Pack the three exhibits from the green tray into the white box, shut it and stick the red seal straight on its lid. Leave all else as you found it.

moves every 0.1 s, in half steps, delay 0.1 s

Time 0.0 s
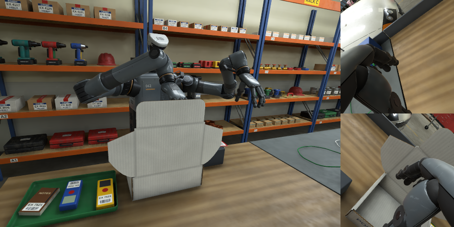C517 R508557422499600500546501411096t517487622i529606624m506607625r482607621e412539446 L594548464500600500453500588096t517513622i529394623m506393625r482393621e599552558

hold
R500496500 L500496500
R500488500e500488500 L500488500e500488500
R500474500e500474500 L500476500e500474502
R500462502e500462500 L500462502e500462502
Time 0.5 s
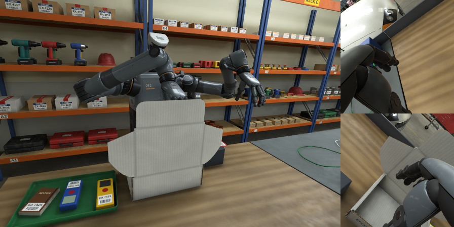C517 R508555422499600500546501411096t517487622i529606624m506607625r482607621e413538446 L594546464500600500453500588096t517513622i529394623m506393625r482393621e599551558

R500454502e500456500 L498454502e500456500
R500446502e502450500 L498446500e500450496
R500448500e502452500 L500446500e500452496
R498458498e500460500 L500456500e500460498
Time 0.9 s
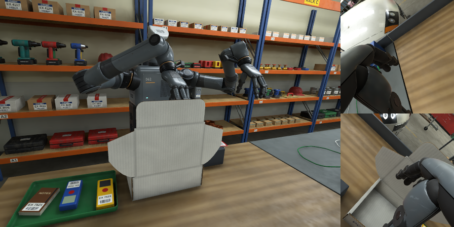C517 R508545422499600500547501411096t517487622i529606624m506607625r482607621e413528446 L594535464500600500453500588096t517513622i529394623m506393625r482393621e599541558

R498464500e500464500 L500464500e500464500
R500466500e500466500 L500466500e500466500
R500464500e500464500 L500466500e500466500
R500464500e500464500 L500464500e500466500
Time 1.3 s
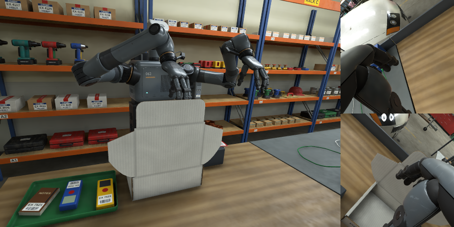C517 R508537422499600500546501411096t517487622i529606624m506607625r482607621e413520446 L594527464500600500453500588096t517513622i529394623m506393625r482393621e599533558

R500464500e500466500 L500464500e500464500
R500466500e500466500 L500464500e500464502
R500462500e500460500 L500462500e500460502
R500458502e500456500 L498458500e500458500
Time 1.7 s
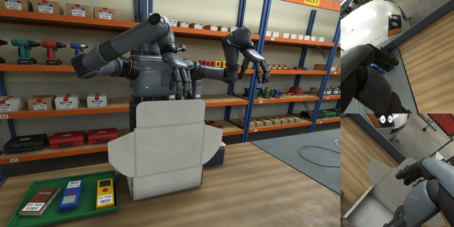C517 R508529422499600500546501411096t517487622i529606624m506607625r482607621e413513446 L594519464500600500453500588096t517513622i529394623m506393625r482393621e599525558

R500458502e500458500 L500458502e500460500
R500462500e500462500 L500462502e500462502
R500460500e500460500 L500462500e500460502
R500464500e498460500 L500464500e500460502
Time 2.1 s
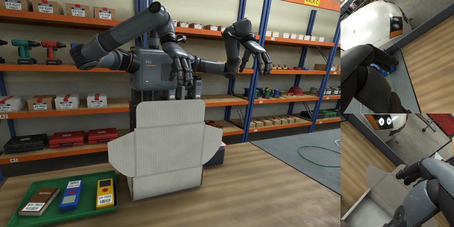C517 R508520422499600500546501411096t517487622i529606624m506607625r482607621e413504446 L594510464500600500453500588096t517513622i529394623m506393625r482393621e599517558

R500472500e496466502 L500472500e500466504
R500486500 L498486500
hold
hold
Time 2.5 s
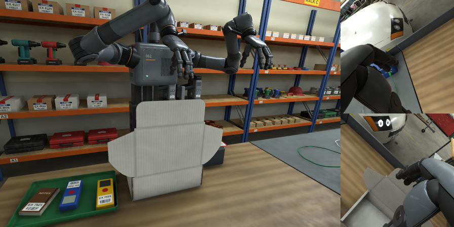C517 R508515422499600500546501411096t517487622i529606623m506607625r482607621e413497446 L593506464500600500453500588096t517513622i529394623m506393625r482393621e599510558

L502498500
hold
hold
hold
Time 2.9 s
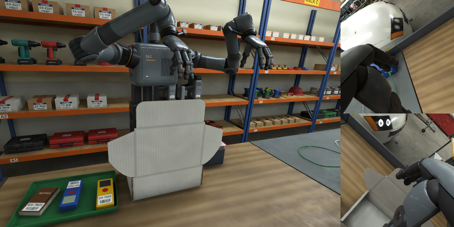C517 R508515422499600500546501411096t517487622i529606624m506607625r482607621e413497446 L594506464500600500453500588096t517513622i529394623m506393625r482393621e599510558

R502502504502500496500
R509504509507500493500
R515508516511500487500e496506500
R522508524518502482500e494504499
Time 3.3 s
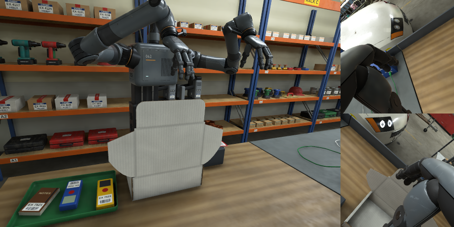C517 R509516424503600504547502411096t517487622i529606623m506607625r482607621e412498446 L594506464500600500453500588096t517513622i529394623m506393625r482393621e599510558

R525508531522502476500e490510503
R530506537529504473500e490516501
R534504544535506467500e492522503
R537498548544510464500e485520505
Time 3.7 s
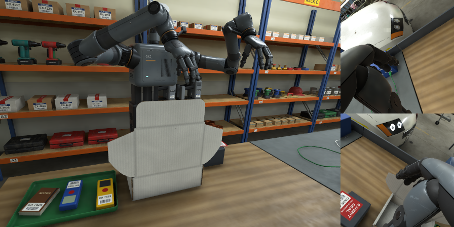C517 R516518432521595522545510411096t517487622i529606623m506607625r482607621e411500446 L594506464500600500453500588096t517513622i529394623m506393625r482393621e599510558

R539490550550512461500e487522505
R537480552558516458500e485528507
R535468548567520454500e483530508
R534452540575524453500e481530510
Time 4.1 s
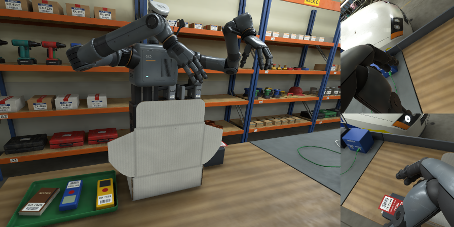C517 R526514444550569552542533415096t517487622i529606623m506607625r482607621e408505447 L594506464500600500453500588096t517513622i529394623m506393625r482393621e599510558

R527444527585528452500e481534512
R519434510595530453500e479534514
R509428487605534454500e472536517
R500424460613538455500e470534519
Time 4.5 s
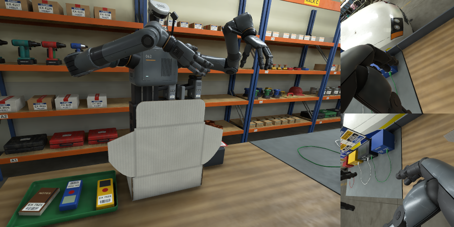C517 R532499449577507563543568440096t517487622i529606623m506607625r482607621e404512450 L594506464500600500453500588096t517513622i529394623m506393625r482393621e599510558

R490426443613538455500e472528519
R484430442605536458500e474514516
R481436450592534459500e475502514
R476444453586532460500e475492512
